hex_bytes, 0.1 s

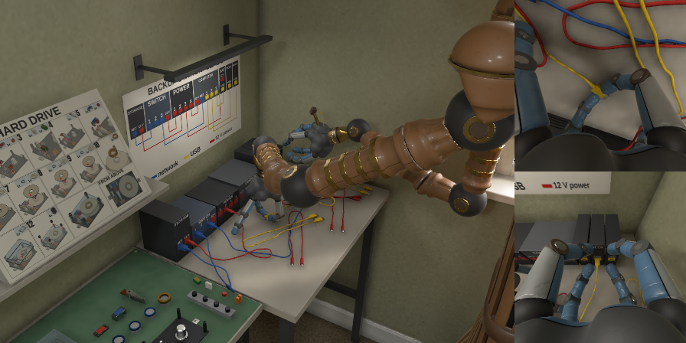R 127 842 1697, -77 44 46, 63 64 44, 42, tips 0 -31 179, 32 0 179, 0 31 179, -31 0 179. L 34 1012 1470, 4 100 3, 65 0 -76, 10, tips 0 15 161, 133 0 167, 0 -15 161, -147 0 156. Base. Camera 1011, 0 49 87, 100 0 0

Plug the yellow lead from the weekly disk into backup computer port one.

800800800800800800C8B8008008008008008008008008008008008008028017ED800800800FFF800800800800800800800800800800800800800800800
